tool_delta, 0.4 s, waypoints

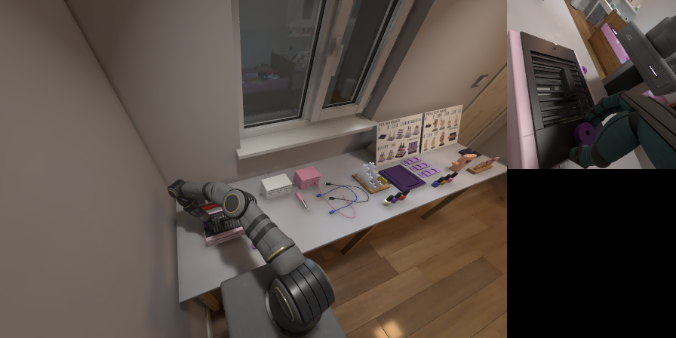R -215 730 386, -1 100 1, 80 1 -60, 40, tips 13 13 105, 20 66 105, 6 66 106. Base. Camera 819, 0 70 72, 100 0 0

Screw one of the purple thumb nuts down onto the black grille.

R500500499499500377501t500500500i500500501m500500500 B500500500
